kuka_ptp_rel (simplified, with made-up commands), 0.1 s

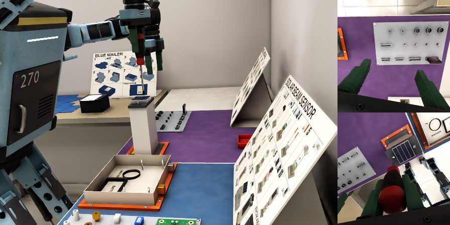R joints 147 -5 -108 78 -47 80 89, 419 94 350, -2 1 -100, -28 -96 -1, 29. L joints 112 67 -83 120 95 -97 39, 408 324 243, 1 1 -100, 25 97 1, 76. Torso joints 460. Base. Camera 723 -927 428, -21 94 -28, 98 19 -9

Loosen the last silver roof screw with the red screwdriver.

R: PTP_REL {A1 1.36, A2 -0.67, A3 -1.91, A4 0.07, A5 2.03, A6 -1.27, A7 10.39}
R: GRIP(0.3)
L: PTP_REL {A1 -0.04, A2 -0.05, A3 -0.02, A4 -0.05, A5 -0.02, A6 0.02, A7 0.00}
